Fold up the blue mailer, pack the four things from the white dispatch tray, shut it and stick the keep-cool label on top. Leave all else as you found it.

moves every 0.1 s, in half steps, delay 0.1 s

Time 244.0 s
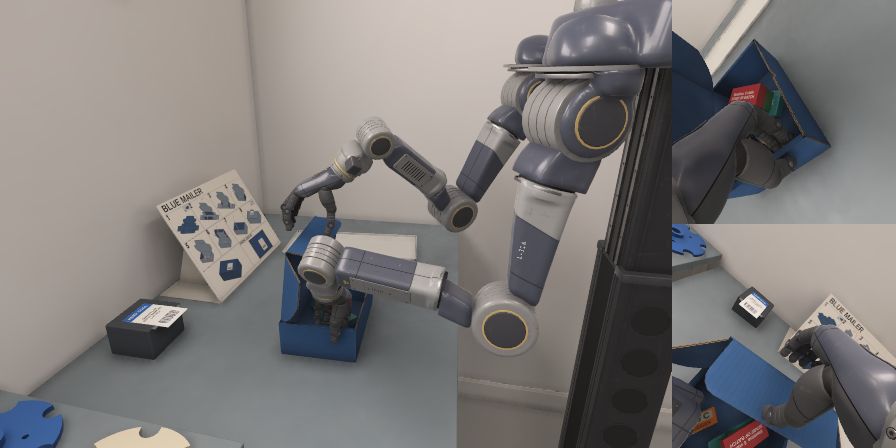C520 R486584468486599502402486514068t515505624i521588625m504588625r487589622l473588609e570584498 L500635443490599495478493403004t516464624i525446626m504445625r487446622l473448609e566594393

R487458516499494502500t500498500i500502500l499503499 Lt500501500i500499500m500499500r500499500l500499500
R496470527498486504500l499503499 L501502498t500502500i501498500m500498500r500498500l500498500
R504482540496476504500 Lt500503500i501497500m500496500r500496500l500498500
R511492550493470505500 L501500498t500504500i501496500m500496500r500496500l499496500
R513498554492470507500 Lt500511500i500486499m500488500r500492499l499482500
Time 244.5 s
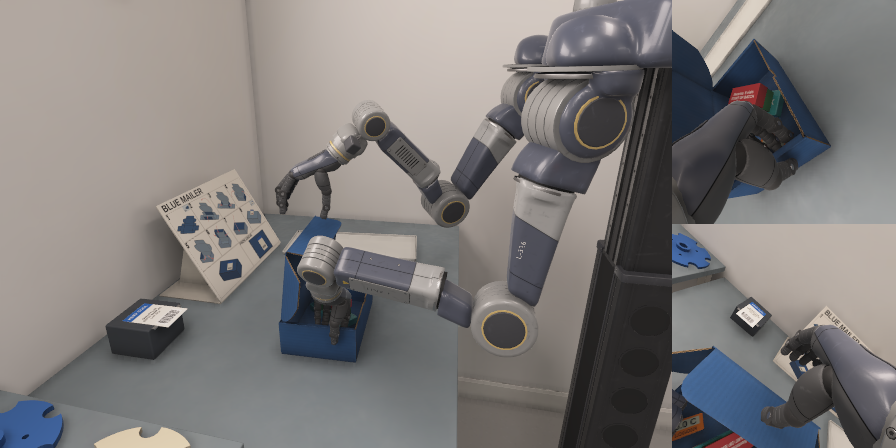C520 R484576475484599497401484501073t515503624i521591625m504591625r487591622l472593608e570584503 L500635442490599495478493403010t516468624i526442626m504442625r487443622l473445609e566594393

R513498554492470507500 L503492499t500503500i498492499m500495500r500494500l499490500
R513498554492468507500 L513466497t500508500i497489499m500489500r500488500l499486500
R513498554494468508500 L521440493500498500500t500502500i496497500m500497500r500493500l501495499
R513498554495468506500 L521428479503488495500t499511500i497490500m500489500r500487500l501488500
R513500554493468505500 L515426465506478487500t500517500i498484500m500484500r500484500l500483500
